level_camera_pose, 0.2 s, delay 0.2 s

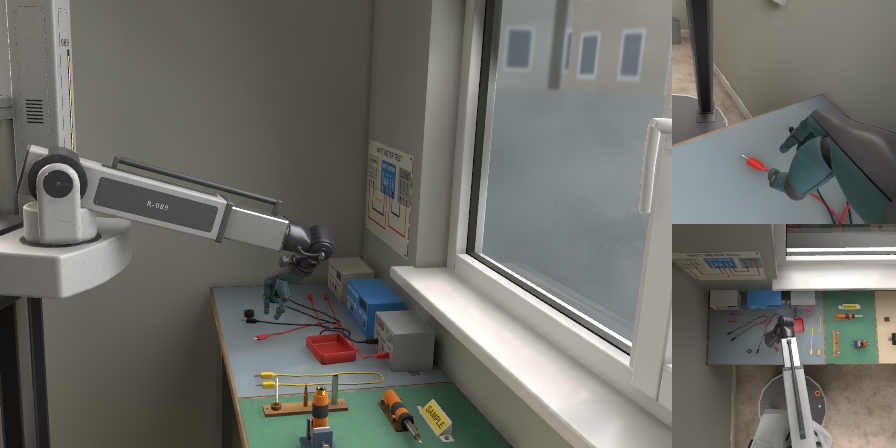R -140 608 1688, -15 98 -14, -66 1 75, 12, tips 15 26 122, 15 69 123, 6 37 86, -9 32 78, -18 32 70. Base. Camera 678, 1 22 98, 100 -4 0
R465652672485598486434501575012t500500500i500500500m500500500r500500500l500500500 B500500500

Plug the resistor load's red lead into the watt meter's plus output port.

R461660669485598486435501576011t500501500r500499499
